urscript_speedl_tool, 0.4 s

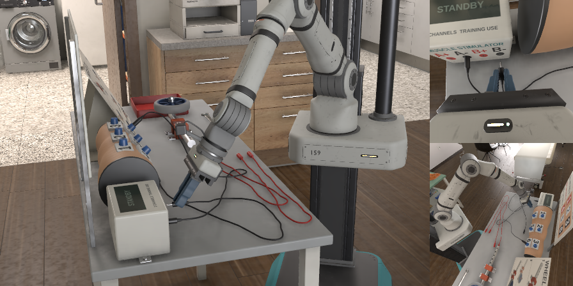R -94 572 1244, -55 83 -14, -25 0 97, 11. Base. Camera 624, -1 33 94, 100 3 0

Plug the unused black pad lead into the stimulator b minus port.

speedl(in_tool([0.021, 0.001, 0.015, 0.01, 0.00, -0.02]), a=5)
rq_move(255)
set_base([0.000, 0.000, 0.000])
